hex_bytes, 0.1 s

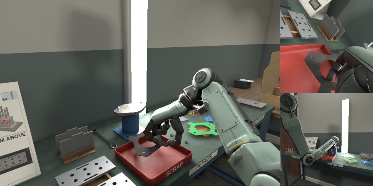R 80 353 557, -3 100 -2, -96 -2 27, 17, tips 22 31 129, 23 80 131, 8 53 78, -14 51 69. Base. Camera 396, 0 28 96, 100 0 0

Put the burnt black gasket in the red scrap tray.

83D7DF8087F680378FFBE800800800800800800800800800800800800800800800
